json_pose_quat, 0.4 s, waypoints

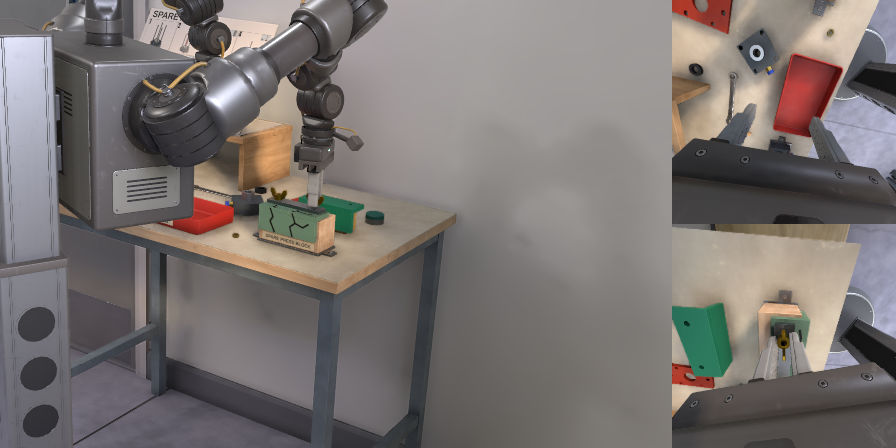R 493 -20 112, 0 0 -100, -77 -64 0, 16. L 405 281 198, 0 0 -100, -92 -39 0, 75. Base. Camera -547 -1455 649, 58 75 -32, 80 -59 7
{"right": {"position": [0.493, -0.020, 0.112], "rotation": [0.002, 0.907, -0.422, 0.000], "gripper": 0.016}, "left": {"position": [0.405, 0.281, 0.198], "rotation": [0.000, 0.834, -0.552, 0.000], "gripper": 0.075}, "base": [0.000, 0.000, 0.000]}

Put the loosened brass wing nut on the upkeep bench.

{"right": {"position": [0.493, -0.020, 0.114], "rotation": [0.003, 0.957, -0.290, 0.000], "gripper": 0.000}}
